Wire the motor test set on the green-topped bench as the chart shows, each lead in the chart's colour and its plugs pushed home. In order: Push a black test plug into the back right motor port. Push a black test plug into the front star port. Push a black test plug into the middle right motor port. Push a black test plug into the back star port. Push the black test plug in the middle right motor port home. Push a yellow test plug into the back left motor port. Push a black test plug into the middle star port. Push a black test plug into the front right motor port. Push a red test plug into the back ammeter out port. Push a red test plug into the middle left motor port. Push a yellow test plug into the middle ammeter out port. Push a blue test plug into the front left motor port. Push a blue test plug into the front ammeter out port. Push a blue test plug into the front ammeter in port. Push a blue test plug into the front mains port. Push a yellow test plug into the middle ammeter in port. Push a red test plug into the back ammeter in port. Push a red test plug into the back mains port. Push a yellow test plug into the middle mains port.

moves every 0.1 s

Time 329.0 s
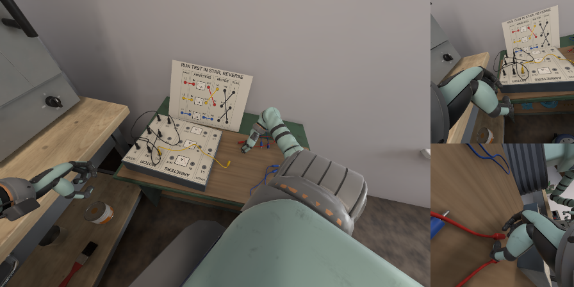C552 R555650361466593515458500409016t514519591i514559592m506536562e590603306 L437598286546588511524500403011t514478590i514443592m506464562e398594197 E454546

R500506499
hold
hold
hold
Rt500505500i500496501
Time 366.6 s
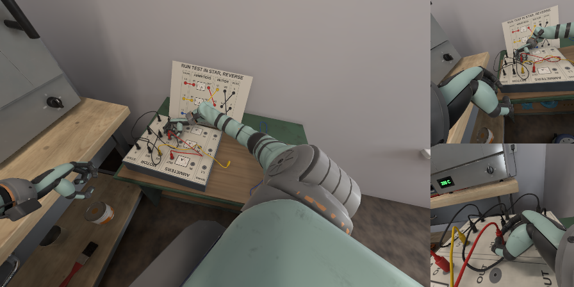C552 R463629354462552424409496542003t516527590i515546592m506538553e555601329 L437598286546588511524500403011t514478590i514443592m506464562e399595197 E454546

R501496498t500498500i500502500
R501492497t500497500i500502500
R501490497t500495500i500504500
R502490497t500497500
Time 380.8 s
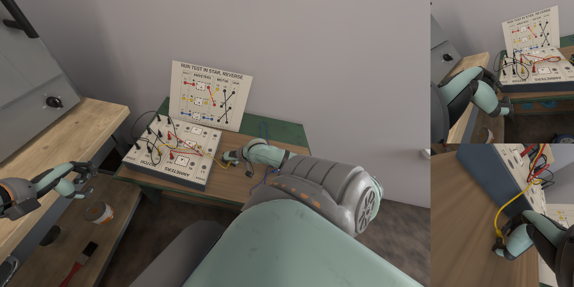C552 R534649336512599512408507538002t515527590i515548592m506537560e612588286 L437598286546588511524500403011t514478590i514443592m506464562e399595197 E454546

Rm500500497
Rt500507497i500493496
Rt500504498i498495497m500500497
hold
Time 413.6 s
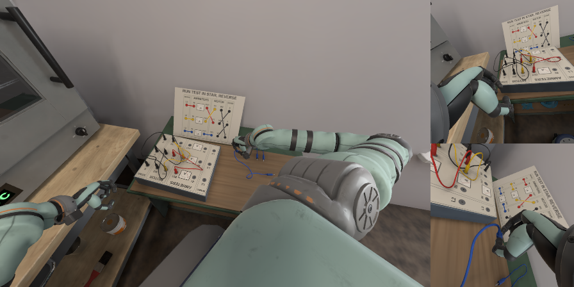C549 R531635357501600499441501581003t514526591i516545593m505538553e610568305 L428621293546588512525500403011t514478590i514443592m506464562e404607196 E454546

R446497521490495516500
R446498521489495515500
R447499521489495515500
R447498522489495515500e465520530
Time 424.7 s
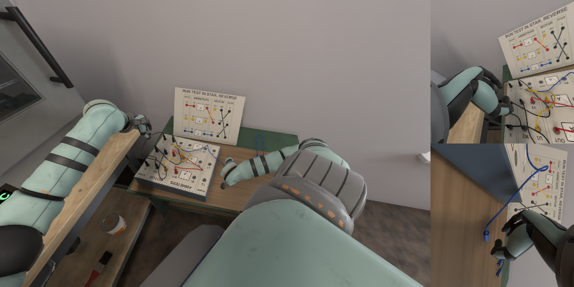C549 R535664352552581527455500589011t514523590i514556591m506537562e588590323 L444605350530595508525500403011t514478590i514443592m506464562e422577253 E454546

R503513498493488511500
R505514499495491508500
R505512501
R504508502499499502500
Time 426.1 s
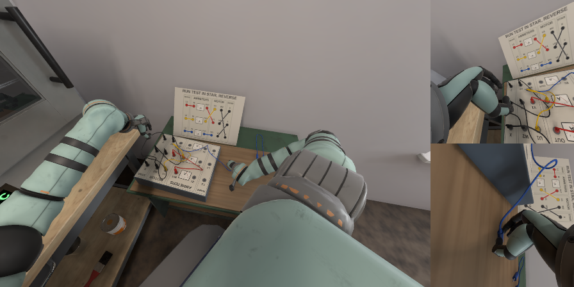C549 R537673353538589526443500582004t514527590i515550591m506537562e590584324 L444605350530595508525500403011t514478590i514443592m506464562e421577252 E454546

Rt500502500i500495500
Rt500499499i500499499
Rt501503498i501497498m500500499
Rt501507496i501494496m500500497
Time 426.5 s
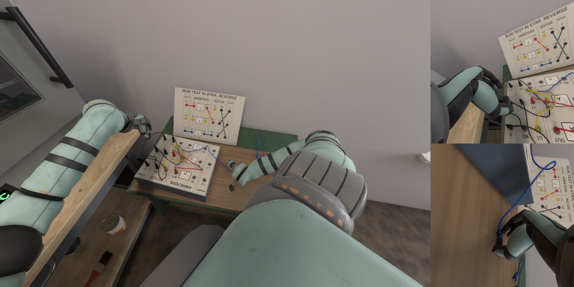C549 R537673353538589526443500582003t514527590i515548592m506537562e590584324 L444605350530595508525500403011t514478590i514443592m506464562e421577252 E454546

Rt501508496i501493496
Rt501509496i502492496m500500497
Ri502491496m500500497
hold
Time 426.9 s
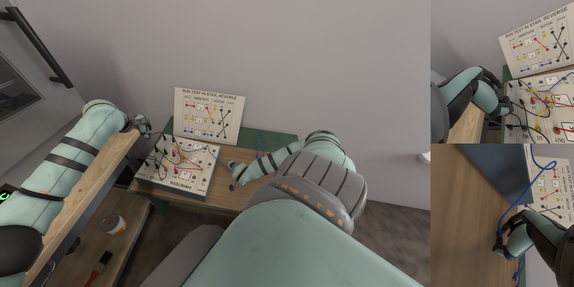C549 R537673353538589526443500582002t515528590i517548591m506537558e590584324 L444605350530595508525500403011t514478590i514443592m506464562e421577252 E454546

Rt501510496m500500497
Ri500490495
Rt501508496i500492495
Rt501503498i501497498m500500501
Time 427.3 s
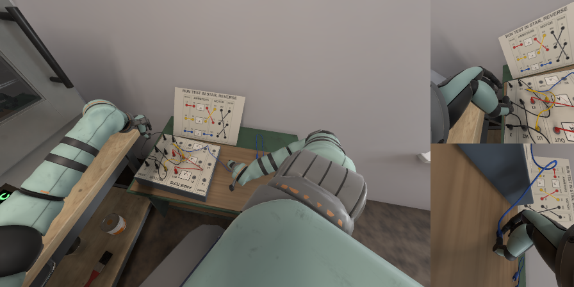C549 R537673353538589526443500582002t514528590i515548592m506537555e590584324 L444605350530595508525500403011t514478590i514443592m506464562e421577252 E454546

Rt500500499i501500500
Rt500499500i501501500
Rt500498500i501502500
Rt500497500i501503499
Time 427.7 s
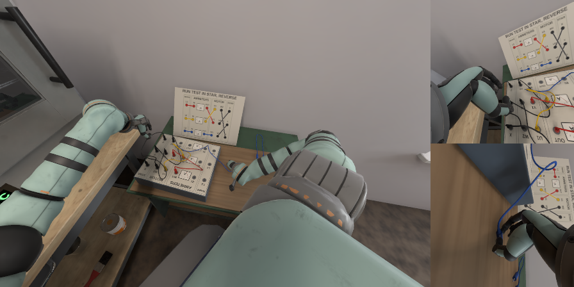C549 R537673353538589526443500583004t514527590i517549592m506537556e590584324 L444605350530595508525500403011t514478590i514443592m506464562e421577252 E454546

Rt500495500i500506499m500500501
Rt500496500i499506500m500500503
Rt500499500i498504500m500500504
Rm500500504
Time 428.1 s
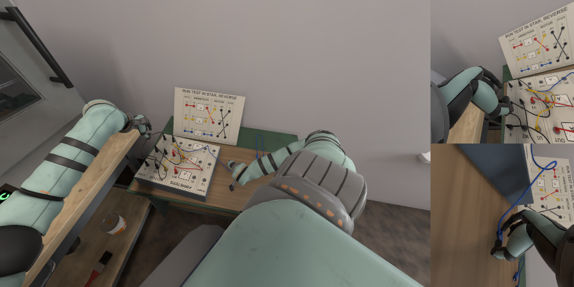C549 R537673353538589526443500582011t514522590i516555591m506537559e590584324 L444605350530595508525500403011t514478590i514443592m506464562e421577252 E454546

Rm500500503
Ri499500500
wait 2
R500500499t500504500i500495500
R499501499
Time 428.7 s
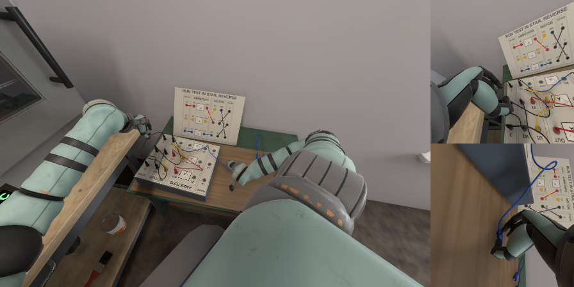C549 R537673353538589526443500583010t514523590i514555591m506537562e590584324 L444605350530595508525500403011t514478590i514443592m506464562e421577252 E454546

hold
Rt500502500i500495500
hold
Rt500502500i500495500
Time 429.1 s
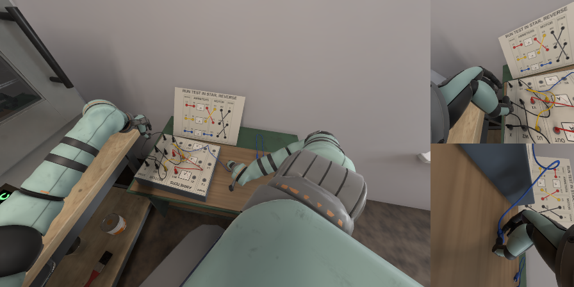C549 R537673353538589526443500583003t514527590i515550592m506537562e590585324 L444605350530595508525500403011t514478590i514443592m506464562e421577252 E454546

Rt500501499i500498498
Rt501505497i501495496m500500498
Rt501508495i502492494m500500497
Rt501508496
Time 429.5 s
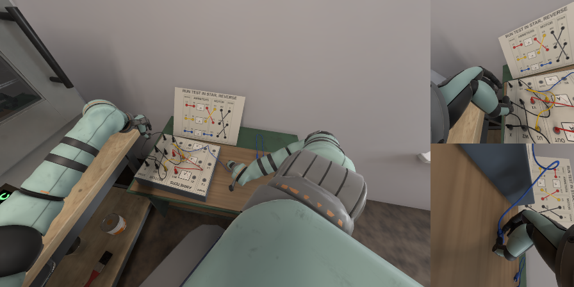C549 R537673353538589526443500582002t515527590i515548591m506537560e590585324 L444605350530595508525500403011t514478590i514443592m506464562e421577252 E454546

Rt501510496i502491495m500500497
Rt501508497i501492496
Rt501505498i500495498m500500497
Rt501503499
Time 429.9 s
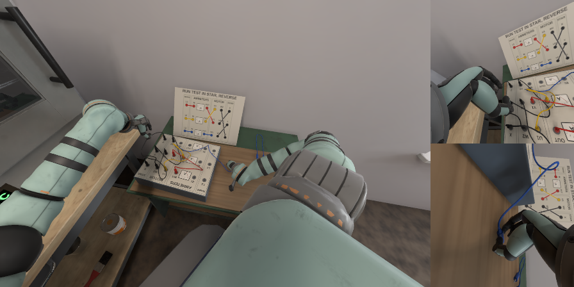C549 R537673353538589526443500582002t515528590i516548591m506537557e590585324 L444605350530595508525500403011t514478590i514443592m506464562e421577252 E454546

Rm500500497
Ri501496498
Rm500500498
hold
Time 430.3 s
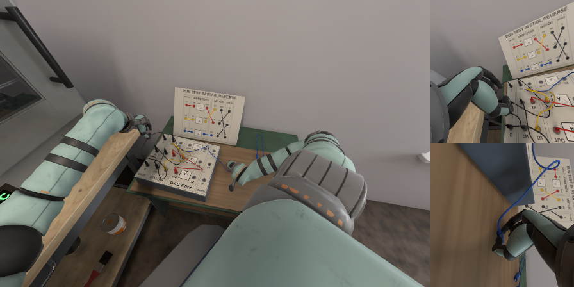C549 R537673353538589526443500582002t515527590i516548591m506537554e590585324 L444605350530595508525500403011t514478590i514443592m506464562e421577252 E454546

Rt500505498i501495498m500501499
Re504506492
R500499498t500506498e511515478
Re514522468
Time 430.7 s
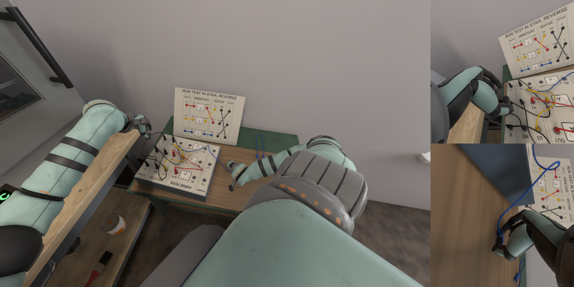C549 R537673353538589526443500582003t515527590i516548592m506538553e593588319 L444605350530595507525500403011t514478590i514443592m506464562e421577252 E454546

Rt501507498i501493497e512525463
Rt501507497i501492496e509527460
Rt501508496i501491495e504528458
Rt501509495i501490494e499529456
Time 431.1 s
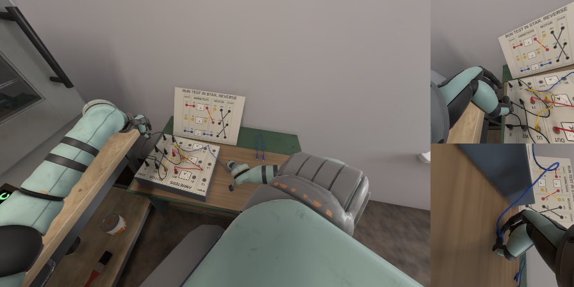C549 R537673353538589525443501582002t515528590i516548592m506538553e597599302 L444605350530595507525500403011t514478590i514443592m506464562e421577253 E454546

Rt501510495e494529455
Re491524462
hold
R500498499
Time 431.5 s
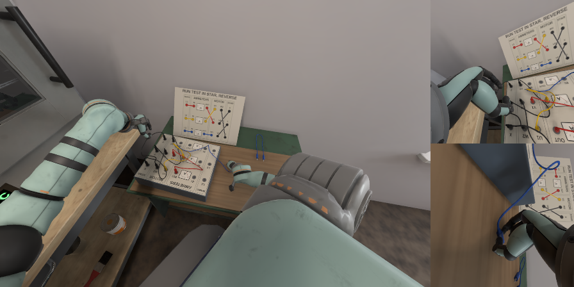C549 R537673353538589526443500582002t515528590i515548592m506538553e594608288 L444605350530595508525500403011t514478590i514443592m506464562e421577253 E454546

Rt501508496i501492495m500500499
Rt501505498i501495497
hold
hold
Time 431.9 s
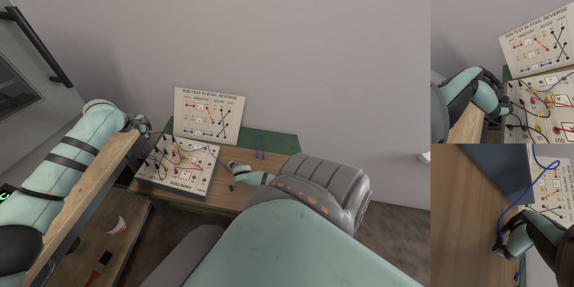C549 R537673353538589526443500582003t515528590i515548592m506538552e594608288 L444605350530595507525500403011t514478590i514443592m506464562e421577253 E454546

hold
Rm500500501
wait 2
R501487499500501500500
R505475500499502500500
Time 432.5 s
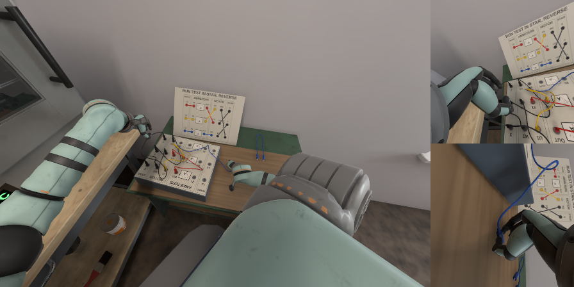C549 R537671353538589526444500583003t515527590i515548592m506538553e595608287 L444605350530595507525500403011t514478590i514443592m506464562e421577253 E454546

R516471503496508501500
R527471506493514502500t500506497i501494497
R531473507492517503500t500507497
R533474508492517504500t501508497i502492496
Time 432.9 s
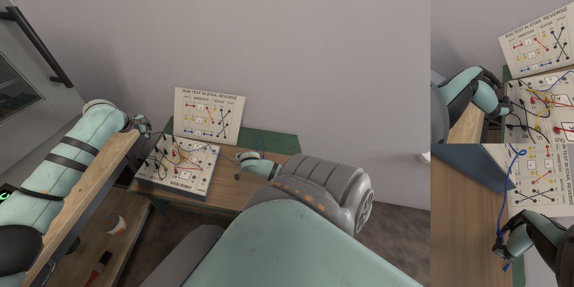C549 R547659355538592510459506591002t515528590i515548592m506538553e600603287 L444605350530595508525500403011t514478590i514443592m506464562e421577253 E454546

R536476506493517504500t501509496i502491495
R537478504494516503500t501510495
R538482501494515503500i501490494
R540484499495513503500
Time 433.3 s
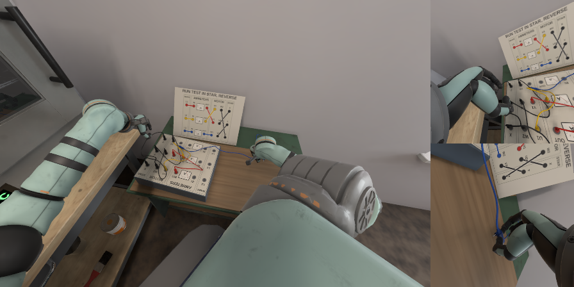C549 R563650357532594492482515597002t514528590i517547592m506538553e605597284 L444605350530595508525500403011t514478590i514443592m506464562e421577253 E454546

R541485498495513504500
R540486498495513504500
R540486498496513504500
R541486498497513504500
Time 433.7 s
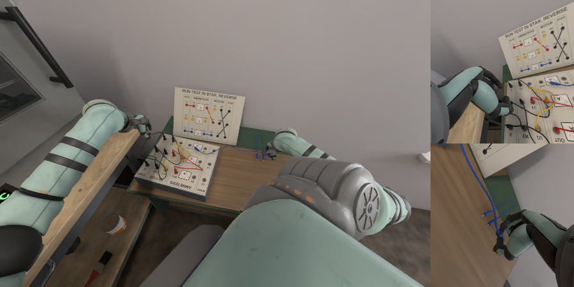C549 R581645356523595479500522598001t514529590i519547592m506538553e611589280 L444605350530595508525500403011t514478590i514443592m506464562e421577253 E454546

R541487498497512503500
R541489497497510503500t504509496
R541493496498508503500
R542497496498507502500
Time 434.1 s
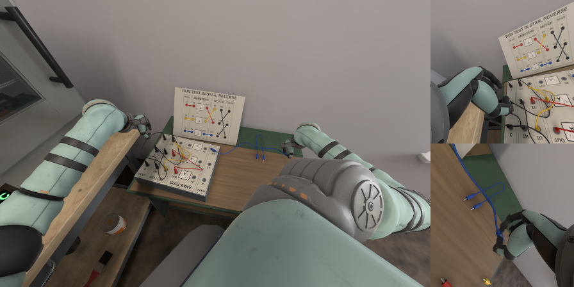C549 R599641355513595472514526595001t515529590i519547592m506538553e614582275 L444605350530595508525500403011t514478590i514443592m506464562e421577253 E454546

R542498495499506501500
R541498495499505501500
R542498496499505501500
R542498496499505501500
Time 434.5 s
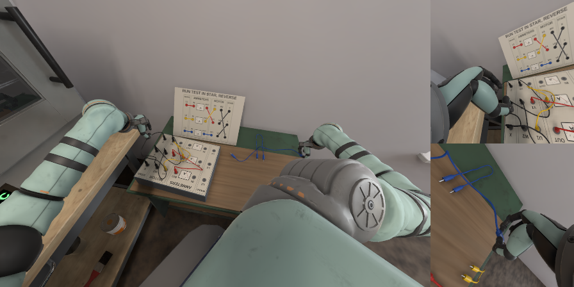C549 R618641354508595469522529593001t515528590i519547592m506538553e615580273 L444605350530595508525500403011t514478590i514443592m506464562e421577253 E454546

R540498495499504502500
R538498495500504502500
R533499496500504501500
R526499497499504500500i499490493
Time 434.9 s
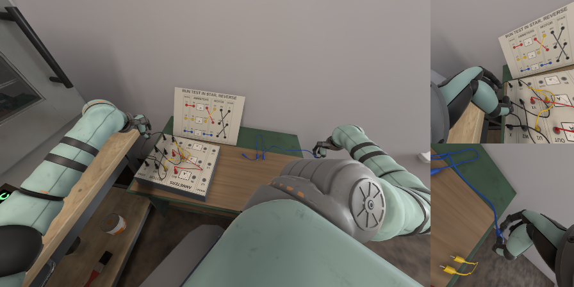C549 R635641352502594467526531591001t515528590i519547592m506538553e615578274 L444605350530595508525500403011t514478590i514443592m506464562e421577253 E454546

R514498498
hold
Rt502511495i502491495
Rt501507497i501494497m500500499
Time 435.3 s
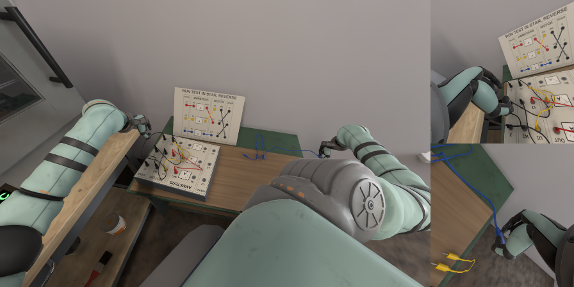C549 R638641352502594466528532590002t517528591i516547592m506538553e615578275 L444605350530595508525500403011t514478590i514443592m506464562e421577253 E454546

Rt500505498i501496498
hold
hold
hold
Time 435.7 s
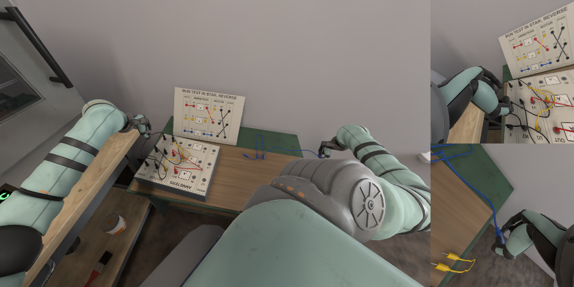C549 R638641352502594466528532590002t517528591i516547592m506538552e615578275 L444605350530595508525500403011t514478590i514443592m506464562e421577253 E454546

hold
hold
hold
Rt499505497i500495497
Rt499506497
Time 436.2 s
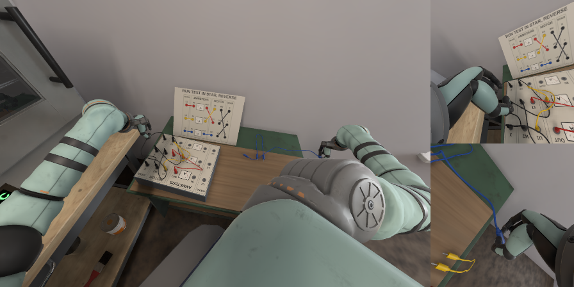C549 R638641352502594466528532590002t516528590i515547592m506538552e615578275 L444605350530595508525500403011t514478590i514443592m506464562e421577253 E454546

R491497496502498502500
R478495493503495504500e498506486
R465494490504493507500i501494497e496511481
R453493487505491510500t501507497i502493496e492518476
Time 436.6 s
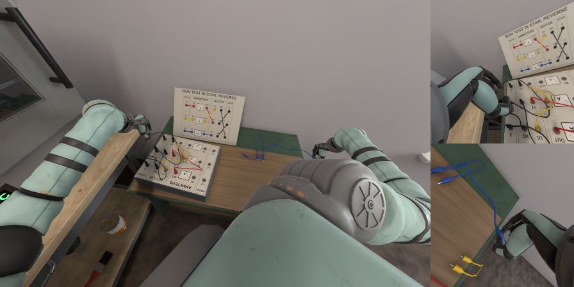C549 R626639349498596471518529594002t516528590i515548592m506538552e615580269 L444605350530595507525500403011t514478590i514443592m506464562e421577253 E454546

R446493487506489511500t501508496i502492495e491518477
R443493490505488511500t501509496i502491495e493511482
R442494494504489511500t501510495i501490494e494509490 L500498499
R441495497503490511500e495509497
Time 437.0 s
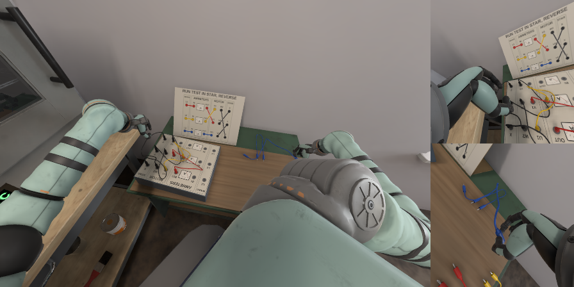C549 R601637347488597477498523597002t516528590i518547592m506538552e611586261 L444605351530595508525500403011t514478590i514443592m506464562e421577253 E454546

R441496499502490512500e495510503
R441496500502490512500e495511506
R440495501502490511500e494513511
R440496503501490511500e493515517
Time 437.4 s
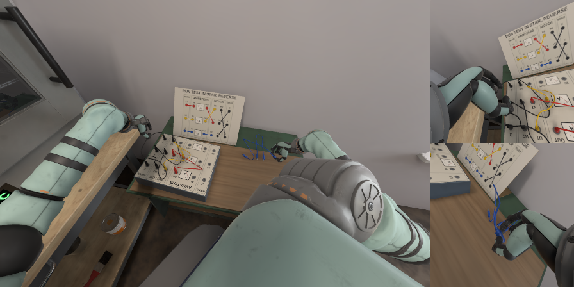C549 R574635347476594477480518596002t516528590i518547592m506538552e609591263 L444605350530595507525500403011t514478590i514443592m506464562e421577253 E454546

R441497507500490511500e493515524
R442497512500490510500e493513532
R442497515500490510500e492511537
R442497516500491510500e488513539
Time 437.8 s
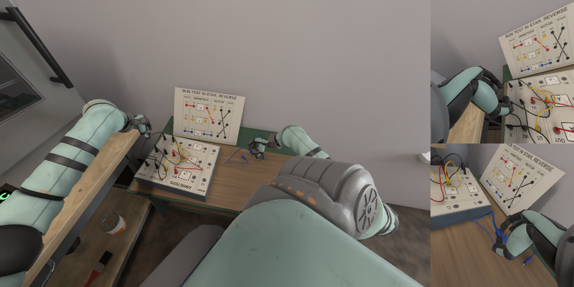C549 R548635353466590472463514592002t516528590i518547592m506538552e606597276 L444605351530595508525500403011t514478590i514443592m506464562e421577253 E454546

R443497516500491509500e482516539
R443497515499491509500e478517540
R442497515499491509500e473517540
R442498517499491509500e469516540
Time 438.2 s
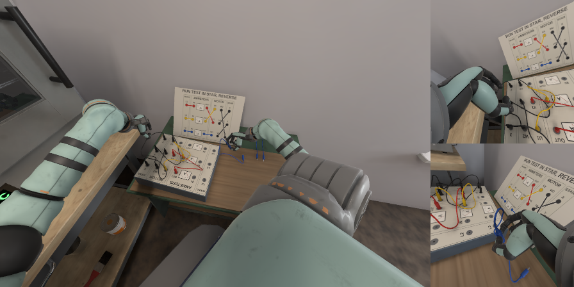C549 R522634360459584465449510585002t516528590i518547592m506538552e597604293 L444605350530595508525500403011t514478590i514443592m506464562e421577253 E454546

R442498518498491509500e464514540
R443499520498492508500e460513539
R444499521499492508500e456512537
R444499521498492508500e452509535
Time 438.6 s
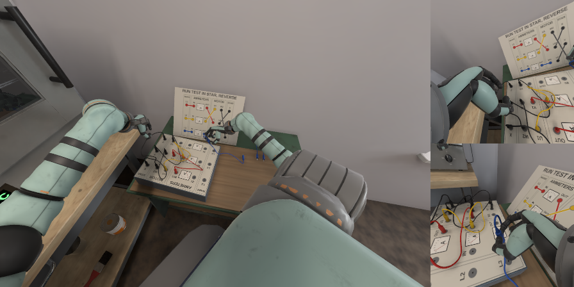C549 R497635368454578456437506577002t516528590i518547592m506538552e580609310 L444605350530595508525500403011t514478590i514443592m506464562e421577252 E454546

R444499521498492507500e448505533
R443499521498492506500e445501531
R445502520498493506500e442498528
R448505519498493506500
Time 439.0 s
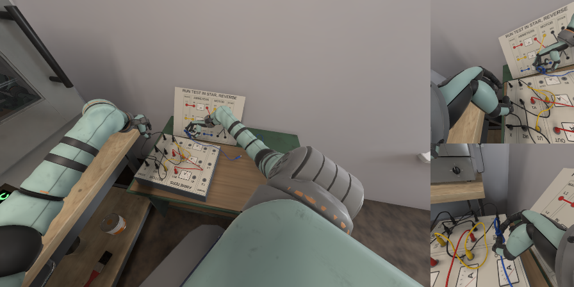C549 R473636378453571447427503568002t516528590i518547592m506538552e556610324 L444605350530595508525500403011t514478590i514443592m506464562e421577252 E454546

R459512515498495505500
R472521509499497503500
R482522505500498502500
R488517502500498501500
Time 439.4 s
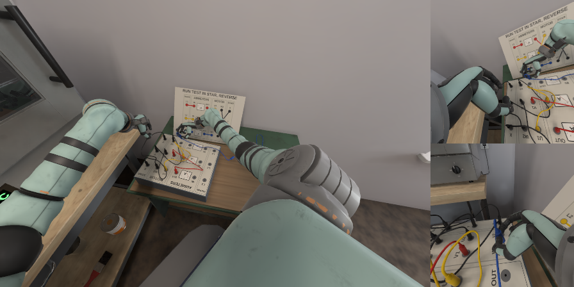C549 R462645382453567442423501564002t515528590i518547592m506538552e537606329 L444605350530595508525500403011t514478590i514443592m506464562e422577252 E454546

R494509500
R498502499501500500500
hold
R500498499
hold
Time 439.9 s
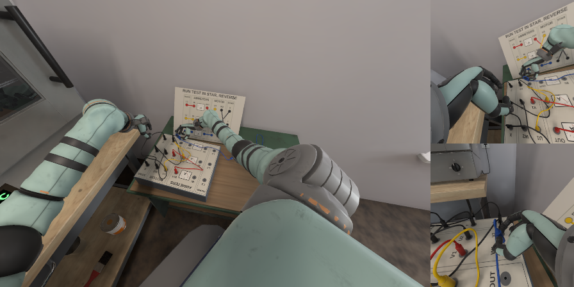C549 R460647382453567442423500563002t515528590i518547592m506538552e534605330 L444605350530595508525500403011t514478590i514443592m506464562e422577252 E454546

hold
hold
R500502498492501499500
R500506497485501497500
